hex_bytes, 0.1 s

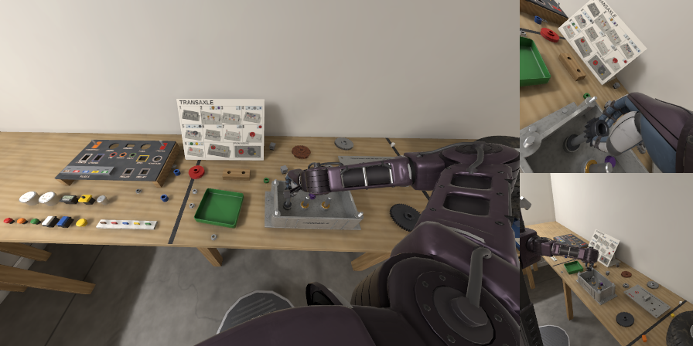R 115 518 358, 1 100 2, -23 -2 97, 23, tips 14 22 105, 21 57 105, 5 56 106, -9 36 47, -18 35 43. Base. Head -20 50. Camera 671, 0 77 64, 100 0 0

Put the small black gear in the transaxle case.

8037FA871800800800E68800800800800800800800800800800800800800800800800800800800800
